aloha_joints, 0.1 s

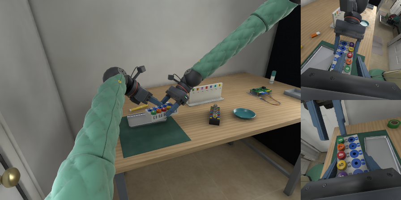R joints 4 83 -49 108 -30 19 -101, 547 -491 103, 46 64 -62, 81 -58 0, 70. L joints 35 -10 -58 76 -110 79 -64, 556 -442 168, -44 -63 -64, -82 58 0, 34. Torso joints 930. Camera 269 109 470, 45 -78 -42, -88 -47 -6
[0.604, -0.167, -1.015, 1.334, -1.926, 1.375, -1.119, 0.30, 0.073, 1.451, -0.858, 1.880, -0.516, 0.323, -1.763, 0.64, 0.930]

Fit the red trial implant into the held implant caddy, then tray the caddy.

[0.594, -0.179, -1.021, 1.319, -1.940, 1.361, -1.125, 0.30, 0.077, 1.450, -0.860, 1.878, -0.522, 0.325, -1.758, 0.54, 0.930]
